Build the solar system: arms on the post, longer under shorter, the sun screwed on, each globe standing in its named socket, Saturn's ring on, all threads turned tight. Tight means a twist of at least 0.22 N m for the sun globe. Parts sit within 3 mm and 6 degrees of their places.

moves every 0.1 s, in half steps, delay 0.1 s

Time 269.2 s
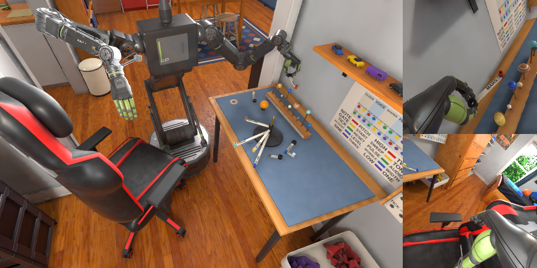C548 R425654429500600500540500408096t515488623i521606624m504606625r487607622l472604602e347587481 L629676527499600494403500523017t515468624i524437625m506437625r490459557l479460552e566680572

L500460402500532500500t502485496m499506498r500499499l500499499
L494468400500532500500t502484495i498510497m500507497
L486476396498534500500r500499499l500499499
L479482395498534498500
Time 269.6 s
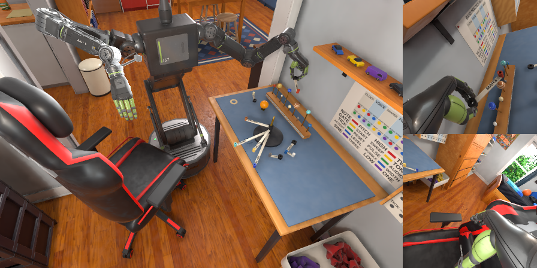C548 R425654429500600500540500408096t515488623i521606624m504606625r487607622l472604602e347587481 L628669505497600496411499546016t515468624i524437626m506438625r490458556l478459551e574671563

L472488395498534498500
L466492398498536500500
L457498398498536500500
L452504403498534500500
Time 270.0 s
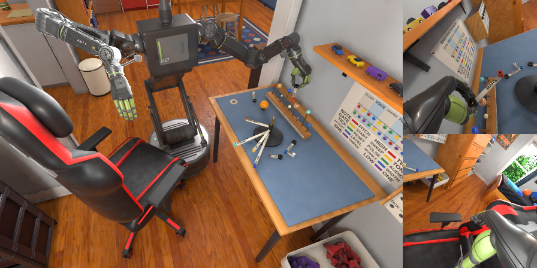C548 R425654429500600501540500408096t515488623i521606624m504606625r487607622l472604602e347587481 L620668483497600497426499568016t515468624i524437626m506438624r490457556l478459551e576667552

L445508408498534500500
L440510411498534500500
L435514416500534500500t501486496i499509497m500506498
L432520421500534498500t501488496m500505498
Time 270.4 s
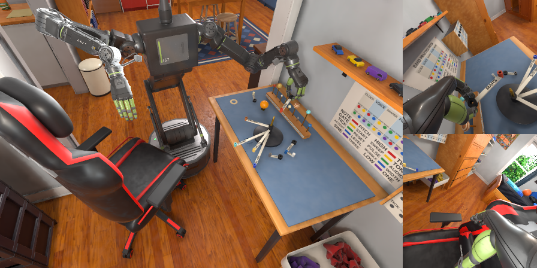C548 R425654429500600501540500408096t515488623i521606624m504606625r487607622l472604602e347587481 L607671463496600499447499585016t515468624i524437626m506438624r490457556l478459551e574668539

L431522431498534498500t501490497i499508498m500504499
L437526445498532500500t501489497
L453530463498524500500t502488497
L477534485500514500500
